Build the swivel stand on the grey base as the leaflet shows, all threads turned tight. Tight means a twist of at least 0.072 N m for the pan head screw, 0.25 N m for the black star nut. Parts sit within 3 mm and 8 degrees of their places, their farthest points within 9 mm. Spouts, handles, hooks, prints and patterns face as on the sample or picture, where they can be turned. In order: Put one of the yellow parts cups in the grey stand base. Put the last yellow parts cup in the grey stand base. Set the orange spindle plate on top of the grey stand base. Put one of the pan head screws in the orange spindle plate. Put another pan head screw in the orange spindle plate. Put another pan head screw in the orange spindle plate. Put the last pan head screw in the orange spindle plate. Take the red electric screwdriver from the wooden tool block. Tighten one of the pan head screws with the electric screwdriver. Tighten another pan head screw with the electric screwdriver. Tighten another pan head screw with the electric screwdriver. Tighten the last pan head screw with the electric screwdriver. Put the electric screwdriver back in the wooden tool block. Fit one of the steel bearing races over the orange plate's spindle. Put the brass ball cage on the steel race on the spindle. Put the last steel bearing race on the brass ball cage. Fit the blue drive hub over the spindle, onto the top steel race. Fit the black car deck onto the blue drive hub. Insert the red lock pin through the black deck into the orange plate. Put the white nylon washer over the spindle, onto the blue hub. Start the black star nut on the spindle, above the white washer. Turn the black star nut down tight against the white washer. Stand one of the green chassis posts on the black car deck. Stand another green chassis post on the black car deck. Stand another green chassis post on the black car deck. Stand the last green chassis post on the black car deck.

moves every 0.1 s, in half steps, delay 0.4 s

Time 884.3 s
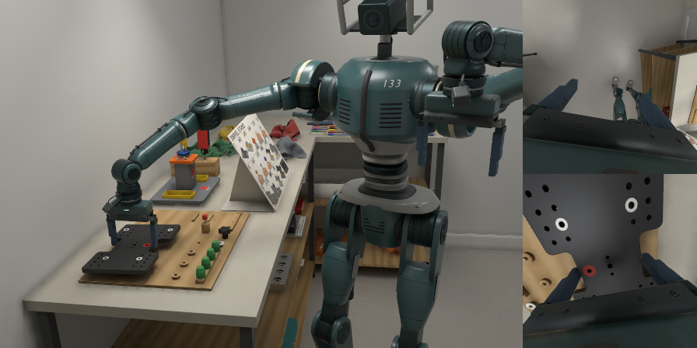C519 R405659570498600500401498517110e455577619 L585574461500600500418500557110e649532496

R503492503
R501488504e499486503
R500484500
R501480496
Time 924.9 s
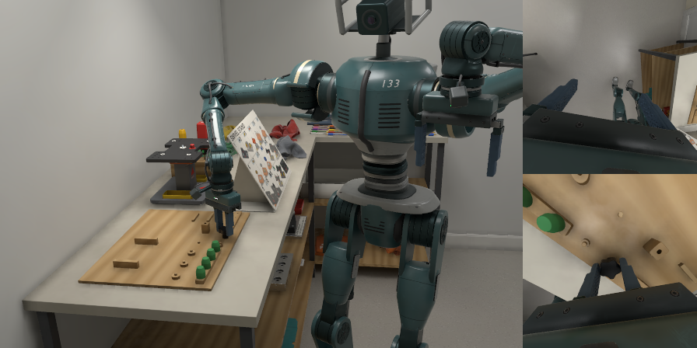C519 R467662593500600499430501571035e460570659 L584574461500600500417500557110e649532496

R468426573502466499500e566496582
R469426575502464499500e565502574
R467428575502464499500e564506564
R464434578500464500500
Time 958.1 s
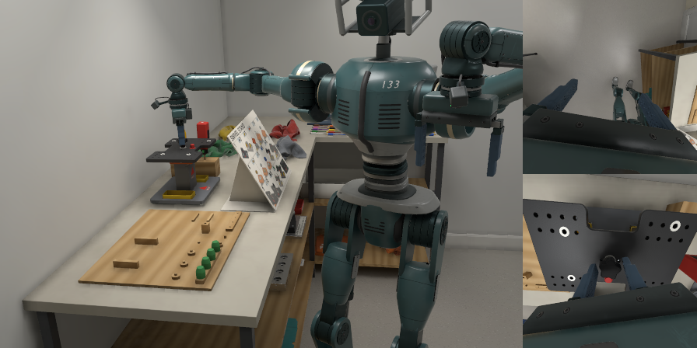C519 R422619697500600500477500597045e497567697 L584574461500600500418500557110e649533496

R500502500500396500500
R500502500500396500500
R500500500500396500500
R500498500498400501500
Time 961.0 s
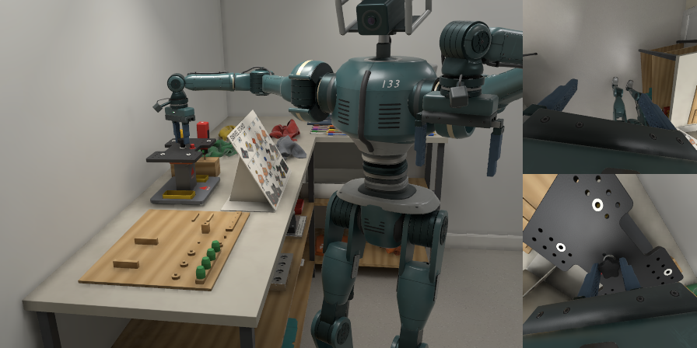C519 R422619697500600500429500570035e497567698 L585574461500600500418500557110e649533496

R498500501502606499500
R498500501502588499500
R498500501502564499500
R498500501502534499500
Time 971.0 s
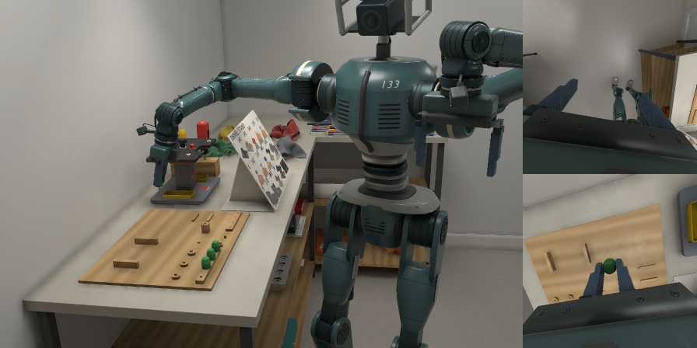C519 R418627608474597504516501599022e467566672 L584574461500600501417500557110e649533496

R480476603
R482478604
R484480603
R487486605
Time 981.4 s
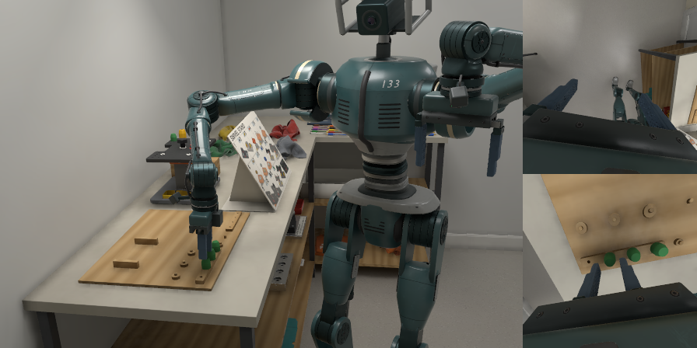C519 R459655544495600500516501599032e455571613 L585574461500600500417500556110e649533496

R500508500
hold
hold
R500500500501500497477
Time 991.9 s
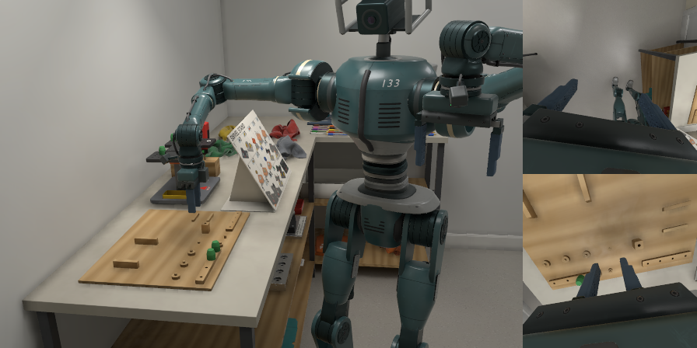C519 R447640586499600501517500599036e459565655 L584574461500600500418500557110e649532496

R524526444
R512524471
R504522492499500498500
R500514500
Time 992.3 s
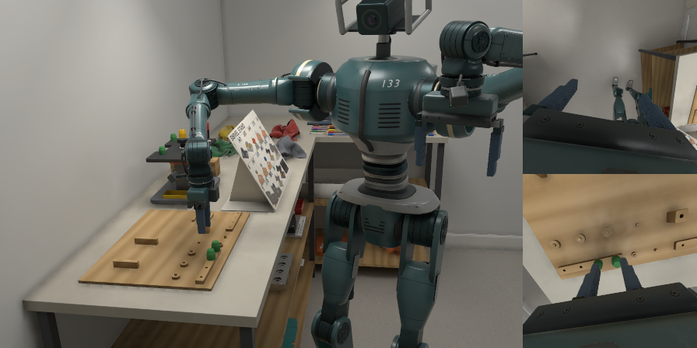C519 R457647564500600500516500599036e454566634 L584574461500600500417500557110e649532496

hold
hold
hold
hold
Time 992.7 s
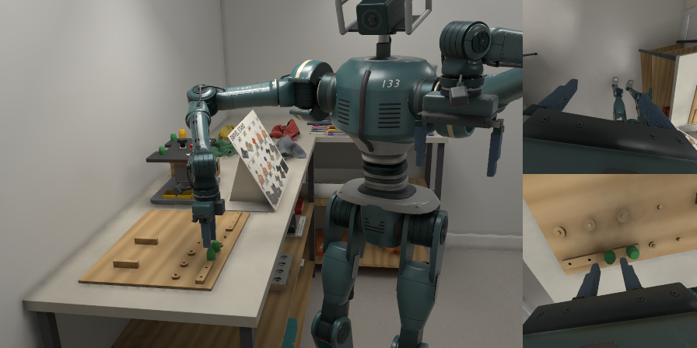C519 R461653556500600500516500599036e454569625 L584574461500600500418500557110e649532496

R500514500500500500495
R500530500
R500538500
R500536500e501510491
R500526500e501502489
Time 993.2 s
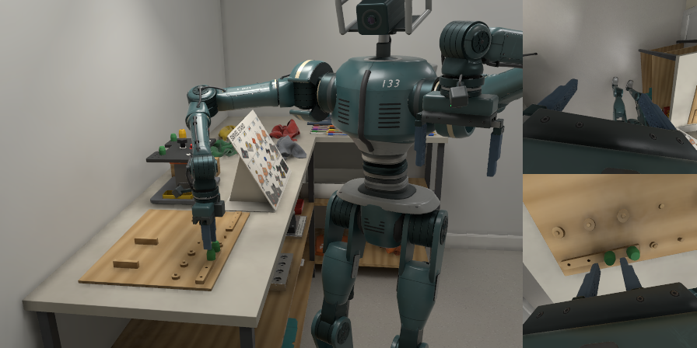C519 R461653556501600500516500599036e454569625 L584574461500600500418500557110e649532496

R500516500e501504496
Re500500500
hold
hold
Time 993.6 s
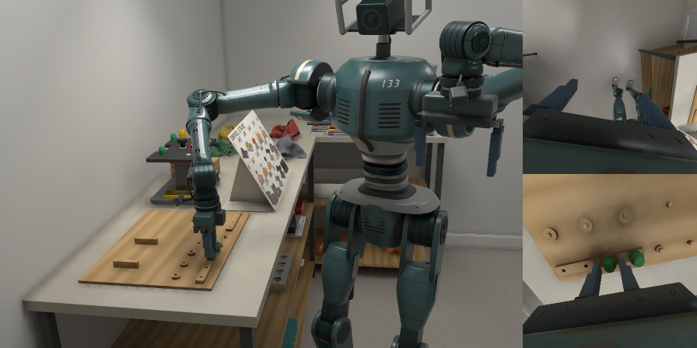C519 R461660556501600500516500599031e454572623 L584574461500600500417500557110e649532496

R500500500500500500477
hold
R500500500
hold
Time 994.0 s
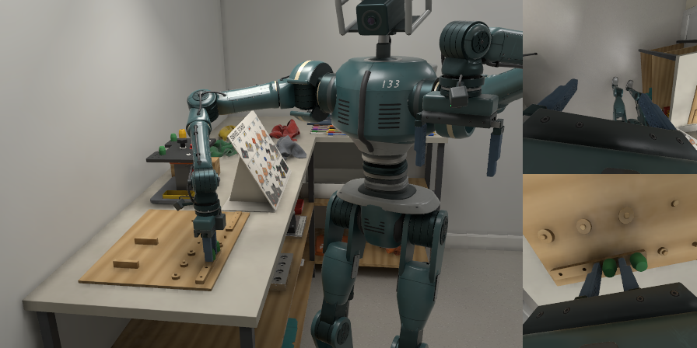C519 R461663556501600500516500599031e454572622 L584574461500600500418500557110e649533496

hold
hold
R500486500
R501470502
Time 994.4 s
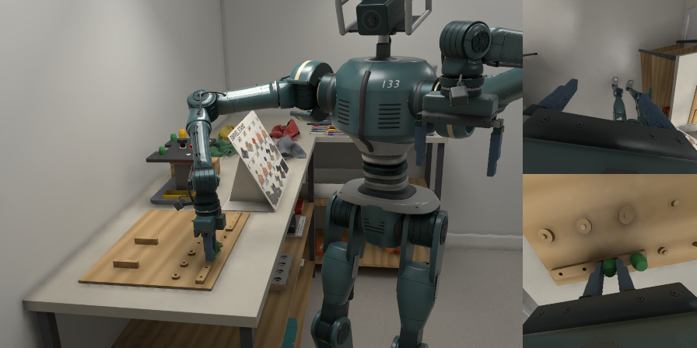C519 R461663556501600500516500599023e454572622 L584574461500600500417500557110e649533496

R499444509
R497428524
R492432553
R490448581
R488458596
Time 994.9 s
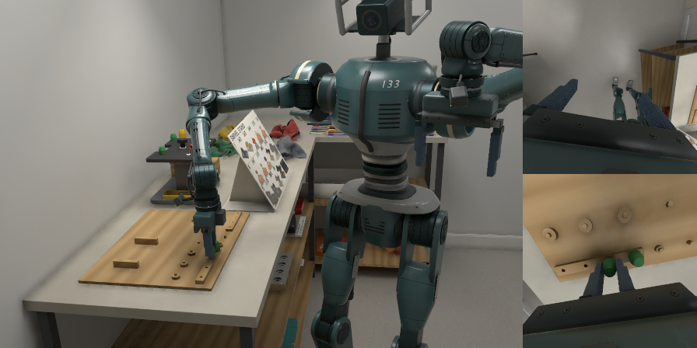C519 R461658557501600500516500599022e454571623 L584574461500600500418500557110e649533496

R487462598
R489464598
R489464598
R490462600
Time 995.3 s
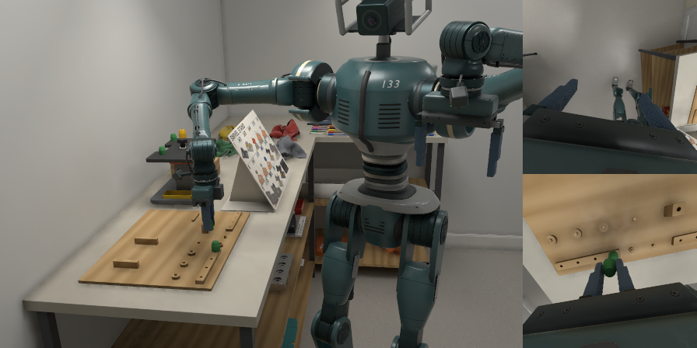C519 R459645570501600499516501599022e454566638 L584574461500600501418500557110e649533496

R488462600
R487462598
R489462598e570518583
R489462598e575522577
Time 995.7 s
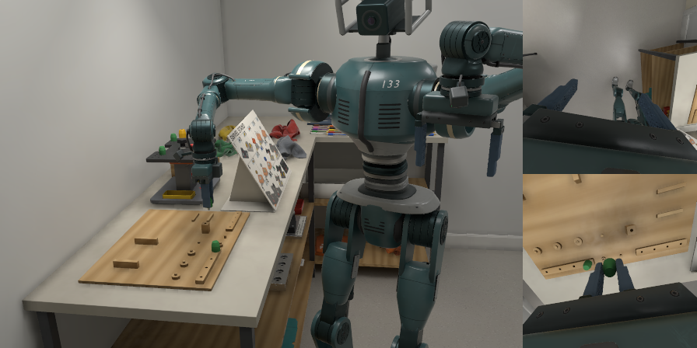C519 R457636591500600499516501599022e461565661 L584574461500600501417500557110e649533496

R489464598e575522566
R490464600
R490466600
R488472600
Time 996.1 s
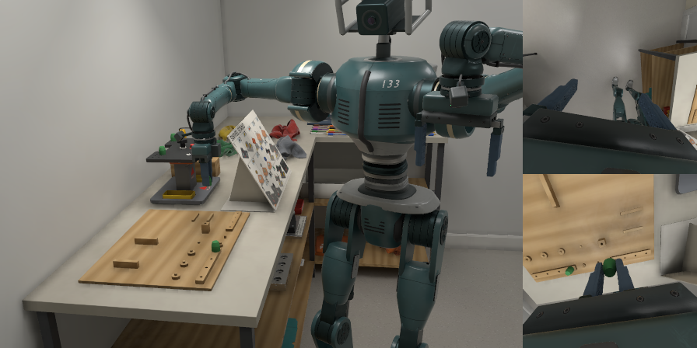C519 R455628612500600499516501599022e476568682 L584574461500600501418500557110e649532496

R486476603e570512535
R489484604e568498531
R488490602e563480526
R487494605e554484519
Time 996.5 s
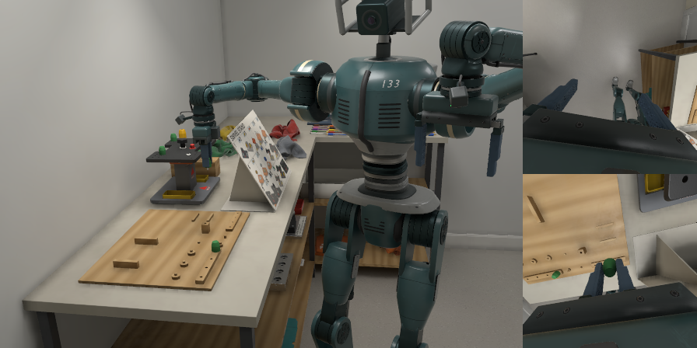C519 R453621631500600499516501599022e493572695 L584574461500600501417500557110e649532496

R487496605e548494514
R487498605e543498511
R489498604e532498507
R489498604e525496505
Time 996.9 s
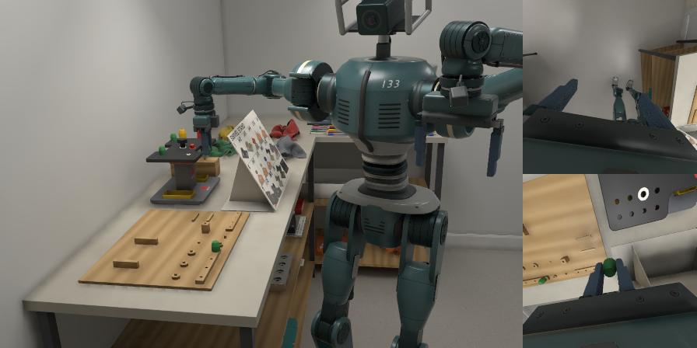C519 R450617657500600499516501599022e508571702 L584574461500600500418500557110e649533496

R487498605e520496504
R487496605e507492502
R489496604e504496501
R488498602
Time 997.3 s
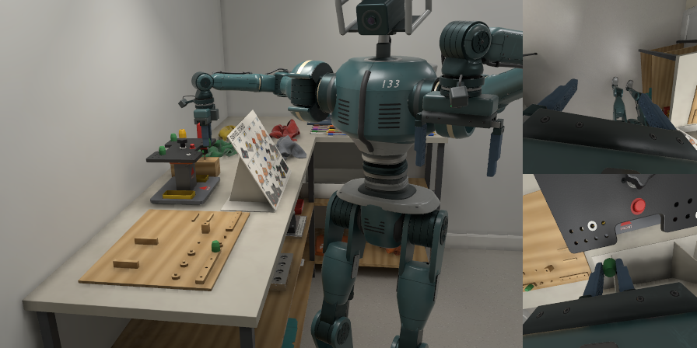C519 R448616677500600499516501599022e517570704 L584574461500600500417500556110e649533496

R488500600
R489502583502500499500
R492508561
R495516531
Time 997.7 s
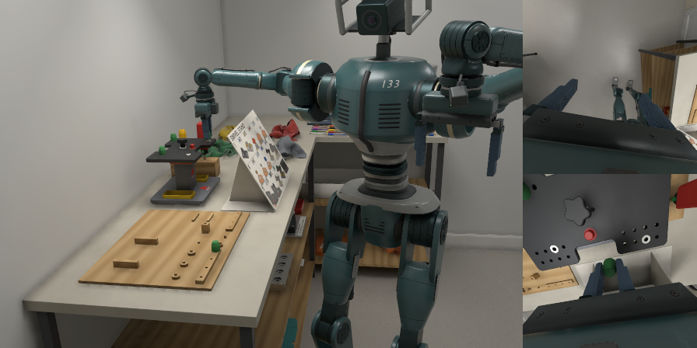C519 R445615703500600500516500599022e520569705 L584574461500600500418500557110e649532496

R497518509
R498512501
hold
hold
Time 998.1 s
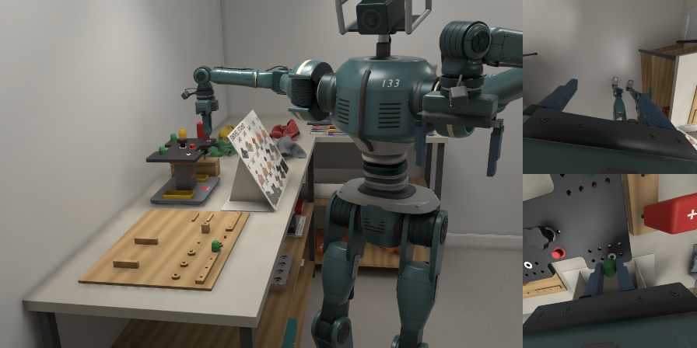C519 R444616718500600500516500599022e517568704 L584574461500600500418500557110e649532496

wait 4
R502502499
R502506499
R502512499
R499516498
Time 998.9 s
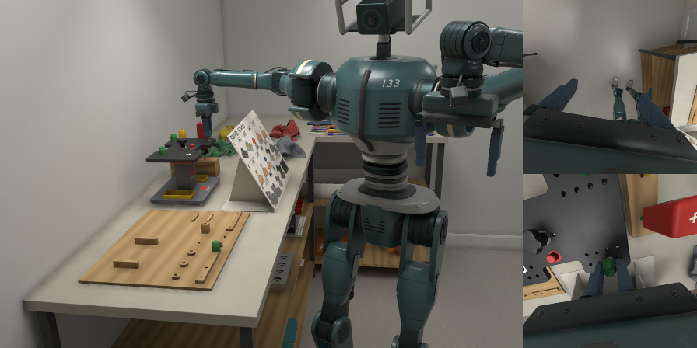C519 R443619719500600501516499599022e516569704 L584574461500600500417500557110e649532496

R499512498
hold
R500504500
hold
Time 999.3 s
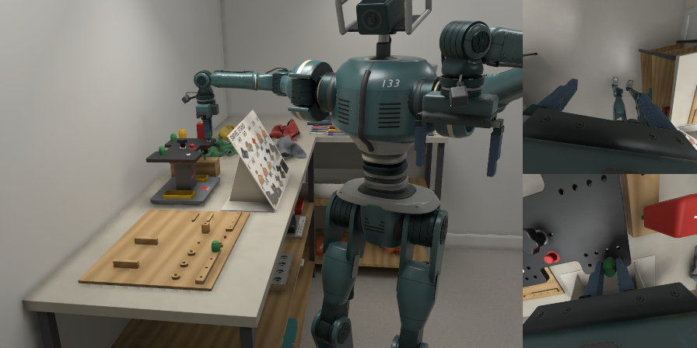C519 R444620719500600501517499599022e517569704 L584574461500600500418500557110e649532496

R500506500
R500510500
R500516500
R500520500
R500522500
hold
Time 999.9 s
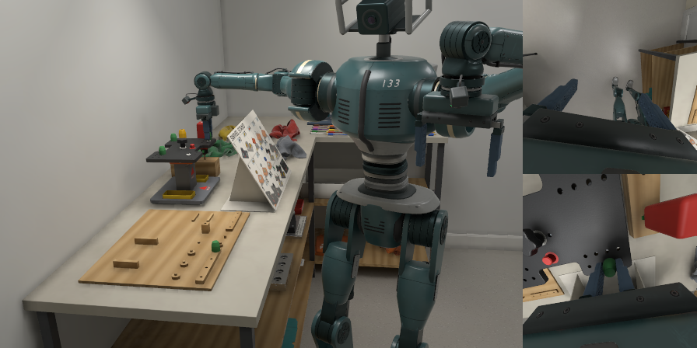C519 R444621719500600501517499599022e517570704 L585574461500600500418500557110e649532496

hold
hold
R500508500
R499498498
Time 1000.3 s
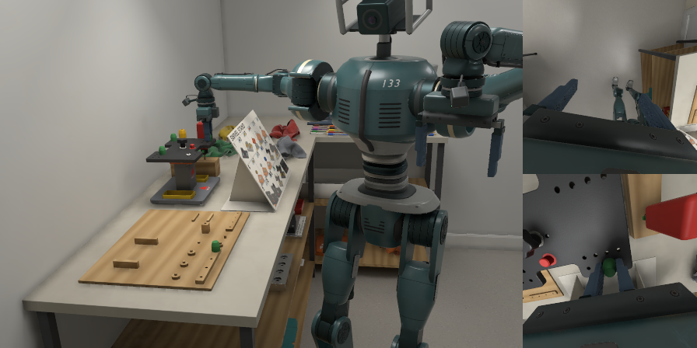C519 R444623719499600501517499599022e517571704 L585574461500600501418500557110e649532496

hold
R499496498
hold
hold
R499498498498500501510
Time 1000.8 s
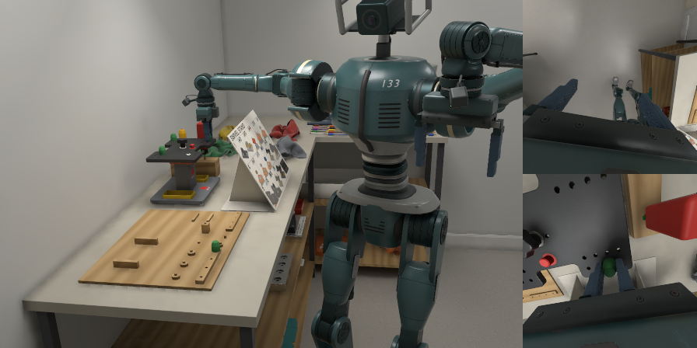C519 R444623719500600501517499599022e517570704 L584574461500600500417500556110e649532496

hold
hold
hold
R501500502
hold
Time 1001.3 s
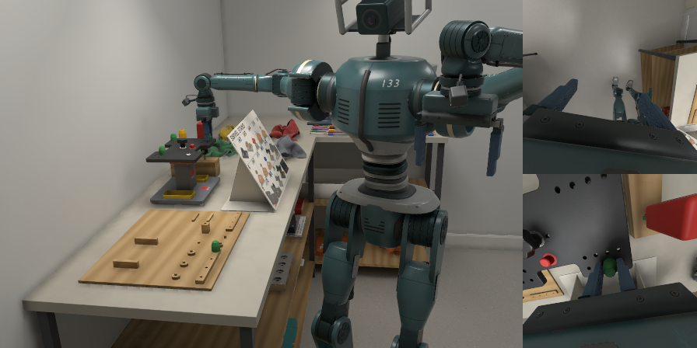C519 R444623719500600500517500599025e517570704 L584574461500600500417500557110e649532496

hold
hold
R502490499
R502478499
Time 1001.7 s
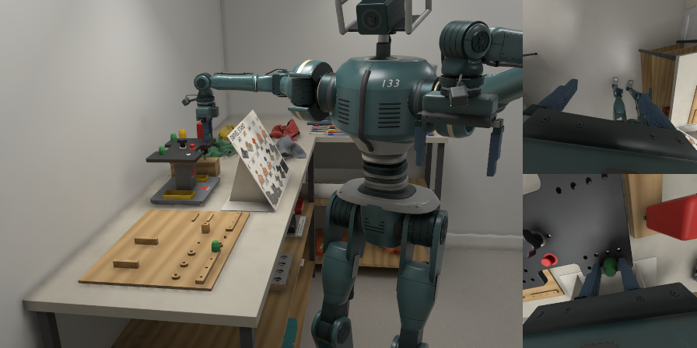C519 R444622719500600500516500599032e517570704 L584574461500600500418500557110e649532496

R500468500
R499464496502500499503
R499466477
R500472454
R502486426
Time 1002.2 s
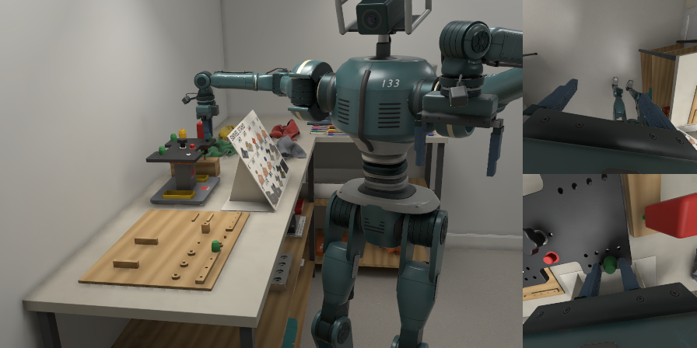C519 R444621719500600500517500599032e517569704 L584574461500600500418500557110e649532496

R504502406
R504510398e502518499
R504512398
R504514398
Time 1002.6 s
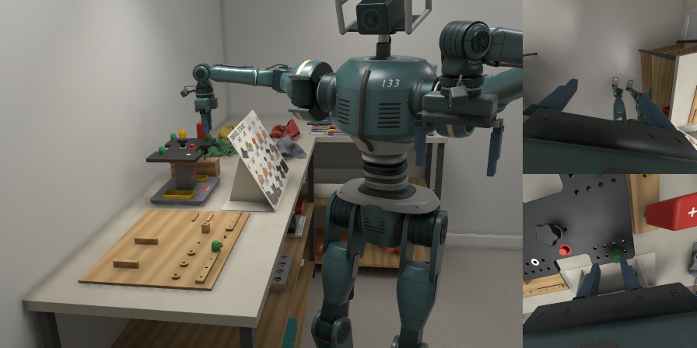C519 R444613714500600501517499599035e517566704 L584574461500600500417500556110e649532496

R505514398
R507514397
R507512397e470510493
R510514398
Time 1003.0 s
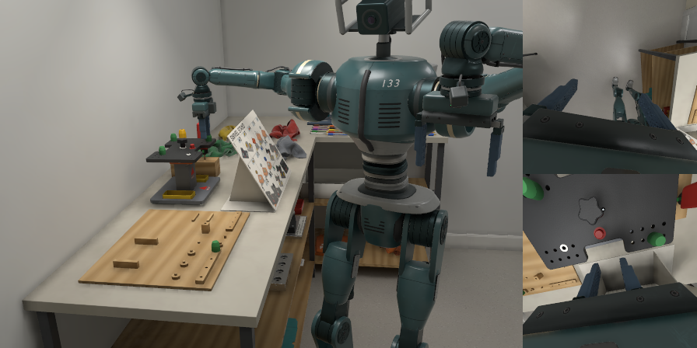C519 R444614693500600501517499599035e517569704 L584574461500600500417500557110e649532496

R510514398
R510518398
R510524400499500503500e450502480
R512530404e446506475
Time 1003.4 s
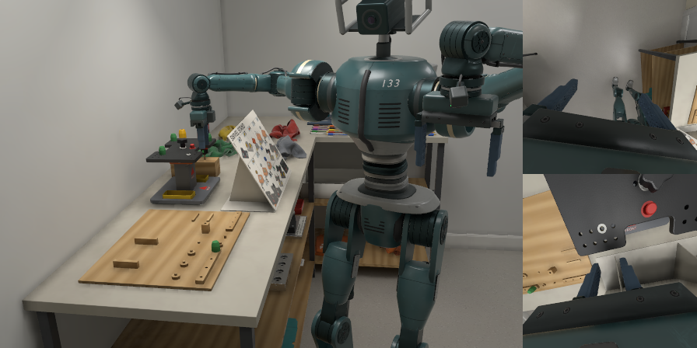C519 R446617670500600501517499599035e512570703 L585574461500600500417500556110e649532496

R514532403
R515534403
R515534403
R515532403
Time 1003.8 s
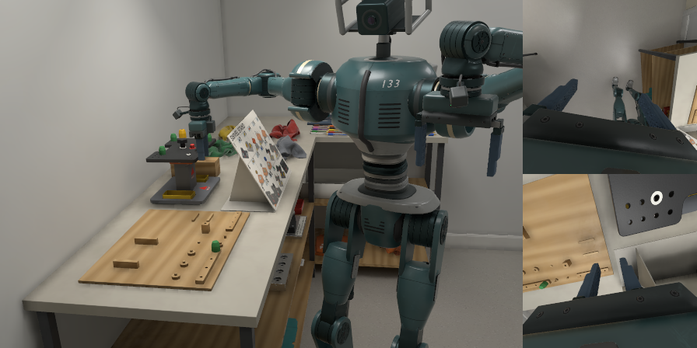C519 R448621648500600501517499599035e502570700 L584574461500600500417500557110e649532496

R516534405
R516534405
R518534404
R520532404
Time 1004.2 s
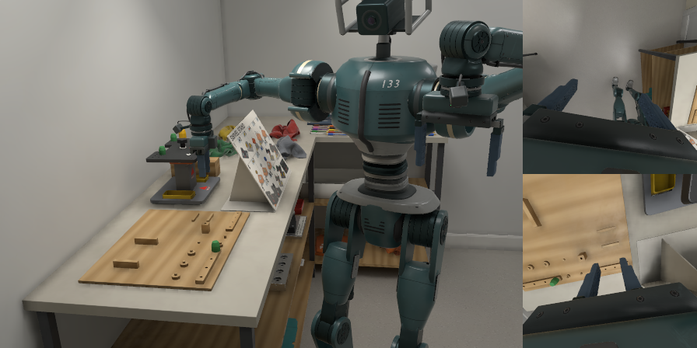C519 R450628630500600500517500599035e488569692 L584574461500600500418500557110e649532496

R520532404
R520532404
R522534405e452498402
R522534405e461498395
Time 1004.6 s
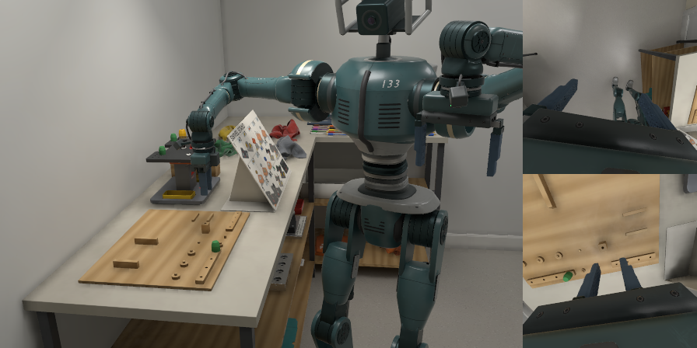C519 R454636606500600500517500599035e471566677 L584574461500600500418500557110e649532496

R522532409e471498400
R520530424
R514528445
R506524471
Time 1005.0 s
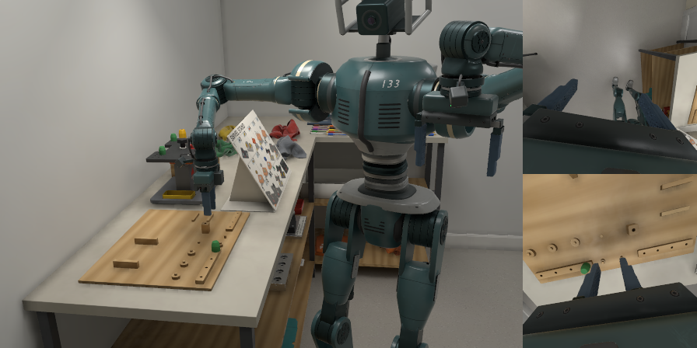C519 R459644585500600500517500599035e459566656 L584574461500600500418500557110e649532496

R501522491
hold
R501504502
hold
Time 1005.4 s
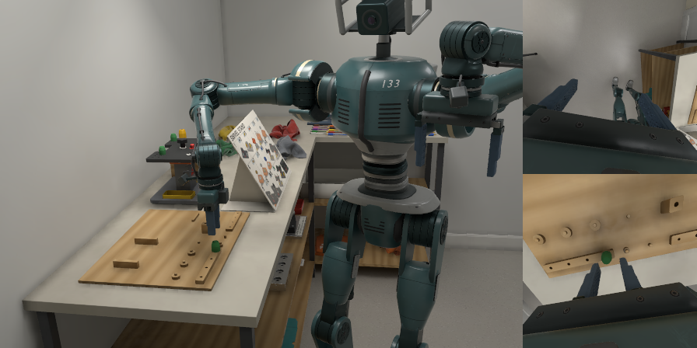C519 R463650569500600500517500599035e454567637 L584574461500600500418500557110e649532496

hold
hold
R500514500500500500496
R500530500
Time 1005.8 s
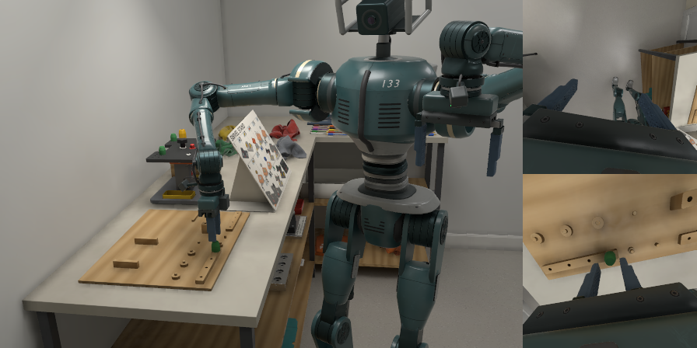C519 R463653568500600500517500599035e454568636 L584574461500600500418500557110e649532496

R500536500
R500534500
R502526499
R501518502
hold
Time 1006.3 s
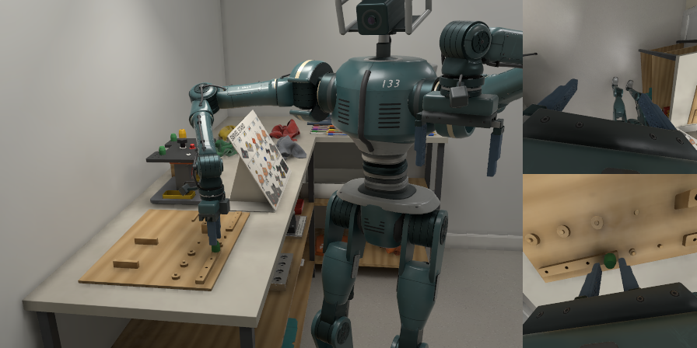C519 R463657568500600500517500599031e454569635 L584574461500600500417500557110e649532496

hold
R500500500500500500477
hold
hold
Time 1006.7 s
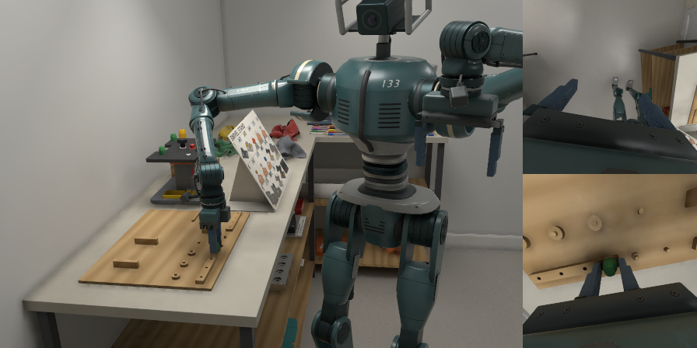C519 R463662568500600500517500599031e454571633 L584574461500600500417500557110e649532496

hold
hold
hold
R500486500
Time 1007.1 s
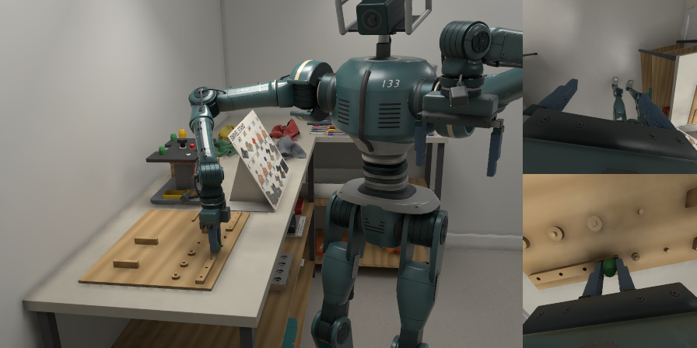C519 R463662568500600500517500599023e454571633 L584574461500600500417500557110e649532496

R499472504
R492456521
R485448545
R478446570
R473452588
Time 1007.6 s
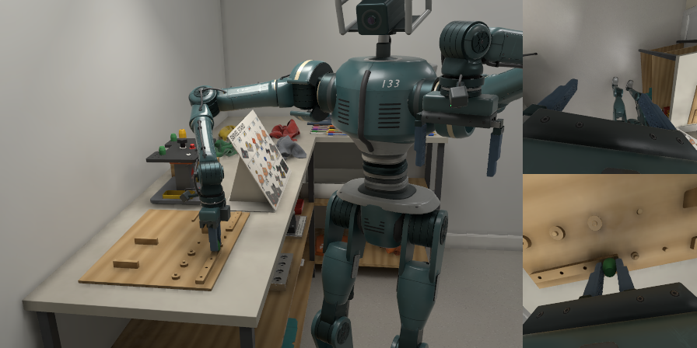C519 R463660568500600500517500599022e454571633 L584574461500600500417500557110e649532496

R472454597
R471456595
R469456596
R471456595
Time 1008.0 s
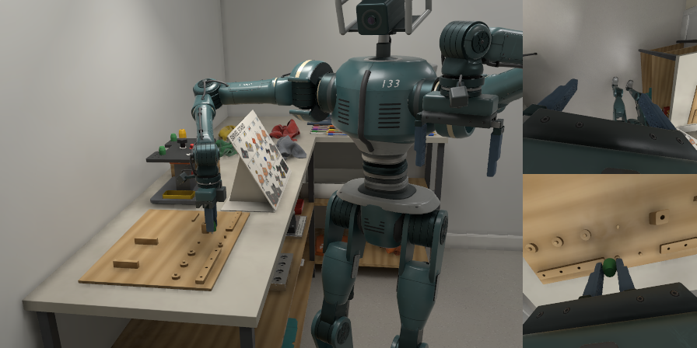C519 R459650579500600499517501599023e456567646 L584574461500600501418500557110e649532496

R471454595e564510583
R471454595e563514572
R471456595e564516564
R469456596
